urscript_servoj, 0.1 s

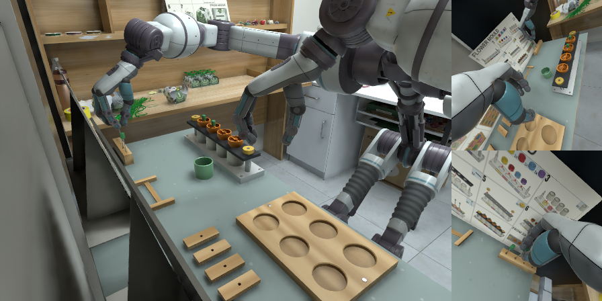R joints -32 107 74 102 75 -63 39, 791 -469 120, 0 0 -100, 100 -9 0, 0, tips 22 47 152, 34 67 155, 9 69 154. L joints 137 42 -83 123 84 -66 35, 625 -27 176, 1 -1 -100, -64 77 -1, 49, tips 21 -23 153, 34 -93 154, 9 -93 154. Torso joints 270. Camera 1020 336 408, -55 -71 -45, -79 62 -2
servoj([-0.5513, 1.8757, 1.2847, 1.7736, 1.3099, -1.0934, 0.6734]) # right
rq_move(255) # right
set_thumb([0.022, 0.047, 0.152]) # right
set_index([0.034, 0.067, 0.155]) # right
set_middle([0.009, 0.069, 0.154]) # right
servoj([2.3901, 0.7331, -1.4428, 2.1454, 1.4585, -1.1509, 0.6097]) # left
rq_move(150) # left
set_thumb([0.021, -0.023, 0.153]) # left
set_index([0.034, -0.093, 0.154]) # left
set_middle([0.009, -0.093, 0.154]) # left
set_torso([0.270])

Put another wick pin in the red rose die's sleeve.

servoj([-0.5256, 1.8767, 1.3399, 1.7713, 1.3643, -1.1551, 0.6112]) # right
set_thumb([0.022, 0.055, 0.150]) # right
set_index([0.033, 0.063, 0.153]) # right
set_middle([0.009, 0.066, 0.153]) # right
servoj([2.3872, 0.7334, -1.4447, 2.1463, 1.4555, -1.1492, 0.6103]) # left
set_torso([0.272])
